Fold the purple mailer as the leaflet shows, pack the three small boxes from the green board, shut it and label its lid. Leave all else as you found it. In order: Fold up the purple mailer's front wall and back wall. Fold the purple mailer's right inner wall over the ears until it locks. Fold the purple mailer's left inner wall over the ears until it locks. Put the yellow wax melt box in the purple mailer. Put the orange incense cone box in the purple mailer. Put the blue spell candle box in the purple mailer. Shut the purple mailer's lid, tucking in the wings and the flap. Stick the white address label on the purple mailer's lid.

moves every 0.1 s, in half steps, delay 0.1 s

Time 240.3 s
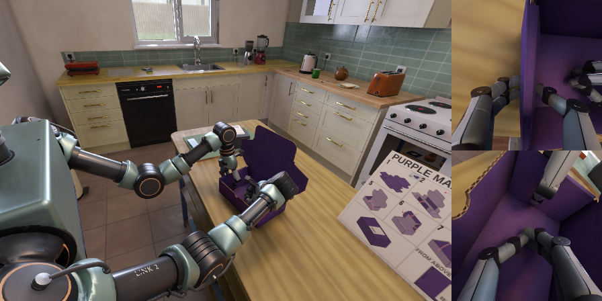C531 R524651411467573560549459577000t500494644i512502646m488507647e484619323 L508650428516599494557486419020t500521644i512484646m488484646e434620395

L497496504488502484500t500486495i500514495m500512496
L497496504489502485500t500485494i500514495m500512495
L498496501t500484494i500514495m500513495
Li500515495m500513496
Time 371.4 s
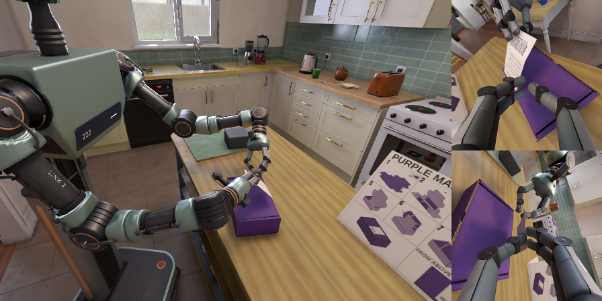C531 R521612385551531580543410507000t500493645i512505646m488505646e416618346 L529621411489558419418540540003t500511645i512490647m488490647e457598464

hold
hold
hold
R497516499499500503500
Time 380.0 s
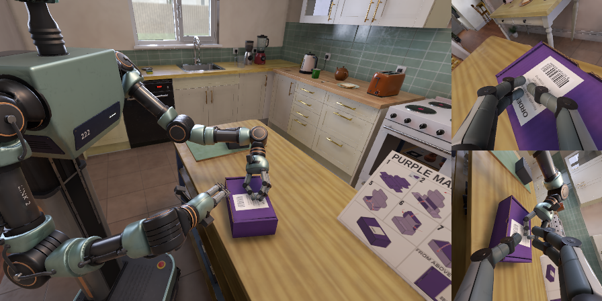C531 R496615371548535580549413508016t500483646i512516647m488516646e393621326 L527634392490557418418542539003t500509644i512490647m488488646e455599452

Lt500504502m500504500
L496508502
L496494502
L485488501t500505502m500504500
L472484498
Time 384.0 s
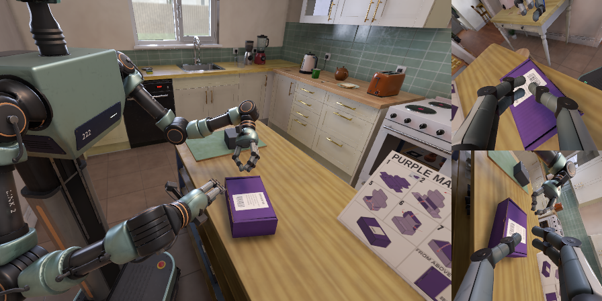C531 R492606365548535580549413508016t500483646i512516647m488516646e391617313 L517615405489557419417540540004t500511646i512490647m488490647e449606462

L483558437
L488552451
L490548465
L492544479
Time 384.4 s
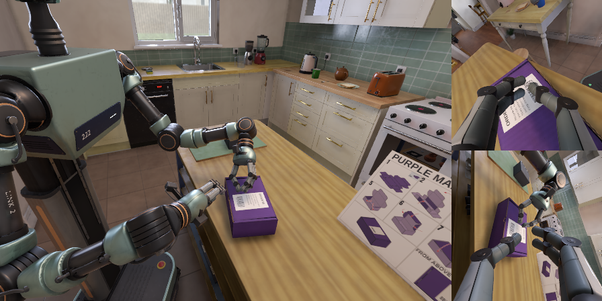C531 R492606364548535580549413508016t500483646i512516647m488516646e391617313 L514627393488557419418540540004t500511646i512490647m488490647e444609452

L496536491
L498530496
L498524501
hold
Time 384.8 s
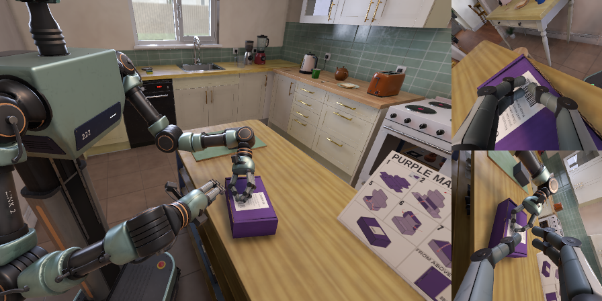C531 R492606364548535580549413508016t500483646i512516647m488516646e391617313 L514634390489557419418541540003t500510645i512490647m488489647e442609450

hold
Lt500503501m500503499
hold
L499506503t500504501m500504499
L499490503
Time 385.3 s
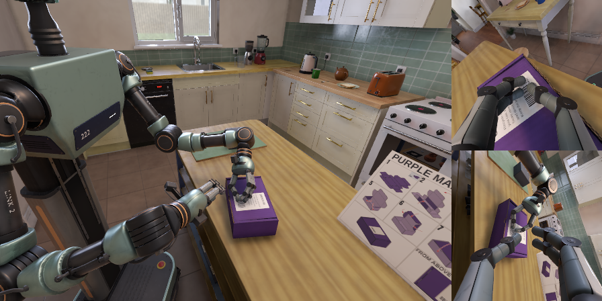C531 R492606364548535580549413508016t500483646i512516647m488516646e391617313 L514634391489557418418542540003t500509645i512490647m488488647e442609450

L497476504m500505499
L497462504t500503501m500503500
L496466502t500499500m500499500
L496480502
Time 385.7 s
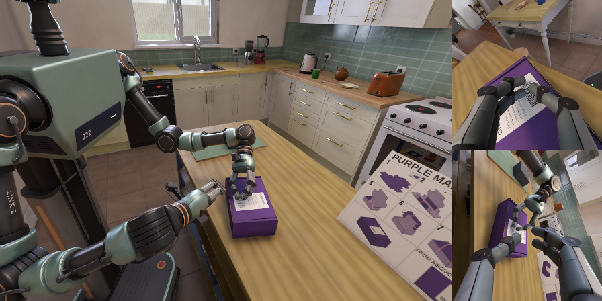C531 R493607364548535580549413508016t500483646i512516647m488516646e391617313 L514631391489558419418540540004t500513646i512490647m488492646e442609450

hold
hold
hold
R497498499t500492500i500508500m500508500 L499478527t500509500i500491500m500491500
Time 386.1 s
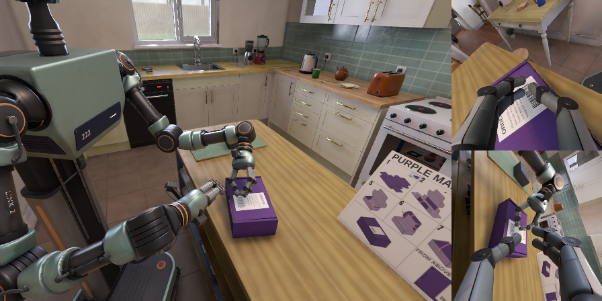C531 R492606364548535580549413508016t500483646i512516647m488516646e391617313 L514629391489558419418540540004t500511645i512490647m488490646e443609450

R494496496t500484500i500516500m500516500 L499458554t500517500i500483500m500483500
R493494494t500477500i500523500m500523500 L500448569t500523500i500476500m500476500
R493494494t500480500i500520500m500520500 L500448569t500525500i500474500m500474500
R493496494 L501448566
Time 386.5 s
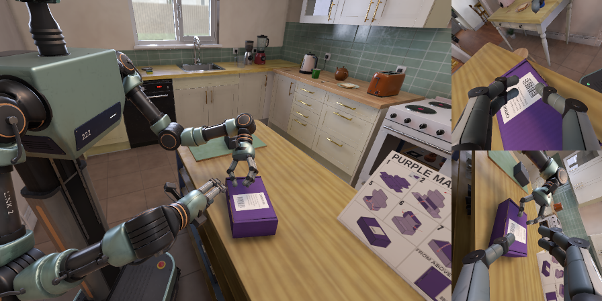C531 R492606363548535580549413508045t500468646i512530647m488530647e390616311 L514622399489558419418540540034t500527646i512476647m488475646e444609456

R493496494 L500450564
R494494492 L500450564m500496500
R495494494 L501452562
L501468539
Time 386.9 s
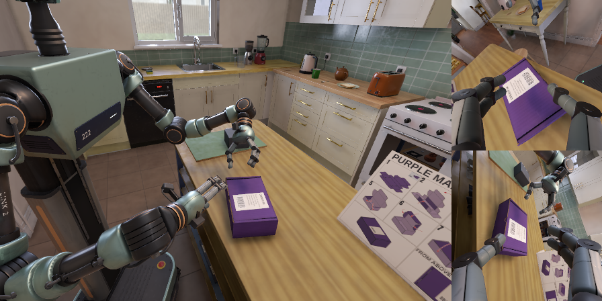C531 R491605362548535580549413508069t500456646i512542647m488542647e389615308 L514612413489558419418540540069t500543646i512458647m488458646e447607467

L498488514
R497498499
hold
hold
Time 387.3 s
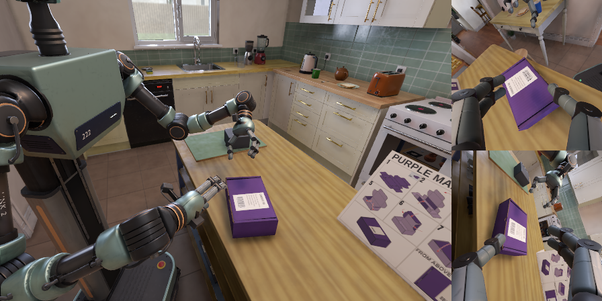C531 R490605362548535580549413508070t500456646i512542647m488542647e389614307 L515608418489558419418540540069t500544646i512457647m488457646e448606472

hold
hold
hold
hold
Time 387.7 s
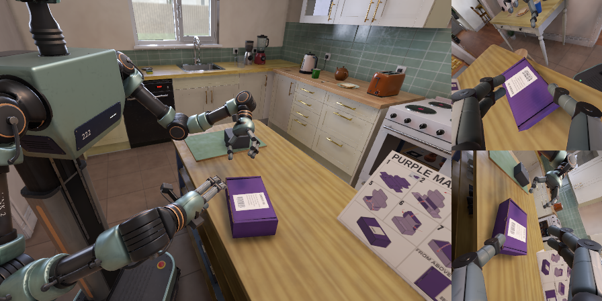C531 R490605361548535580549413508070t500456646i512542647m488542647e389614307 L515608418489557419418540540069t500544646i512457647m488457646e448606472

hold
hold
hold
hold
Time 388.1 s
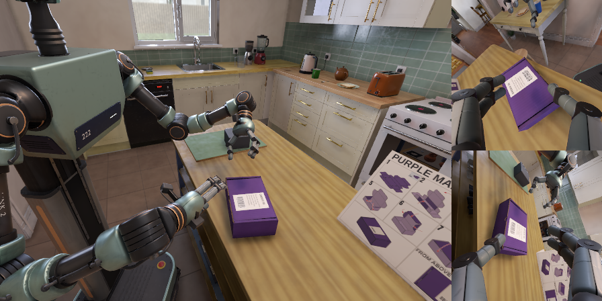C531 R490605361548535580549413508070t500456646i512542647m488542647e389614307 L515608418489557419418540540069t500544646i512457647m488457646e448606472

done
